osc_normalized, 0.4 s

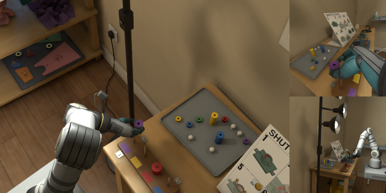R 429 76 130, 76 6 -64, 8 -100 0, 13, tips 13 21 104, 12 56 105, 6 37 53. Base. Camera 33 -413 1214, 37 43 -83, 76 -66 0

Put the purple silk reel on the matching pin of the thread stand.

[-0.038, 0.005, -0.032, 0.001, -0.011, -0.005, 1.00, 0.000, 0.000, 0.000, 0.000, 0.000, 0.000, 0.000, 0.000, 0.000, 0.000, 0.000, 0.000]
